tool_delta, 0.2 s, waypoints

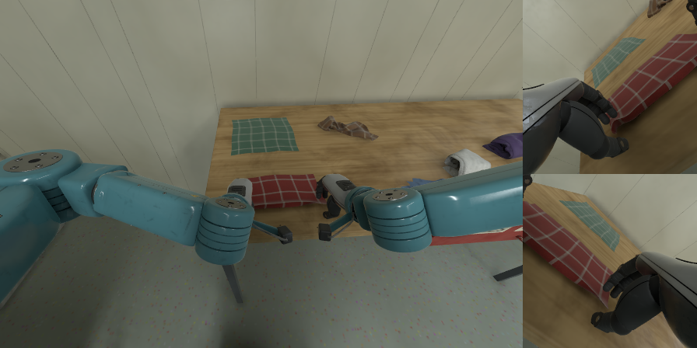R 159 390 283, -1 97 22, -6 -22 97, 36, tips 15 21 124, 21 72 125, 4 72 125. L -40 390 269, -1 98 22, 6 22 -97, 35, tips 15 -22 125, 21 -71 125, 4 -72 126. Base. Head 0 45. Camera 1227, 0 71 71, 100 0 0

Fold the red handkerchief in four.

R498503482505500500504t500498500i500502500m500502500 L499498483494500500506t500503500i500497500m500497500 B500500500
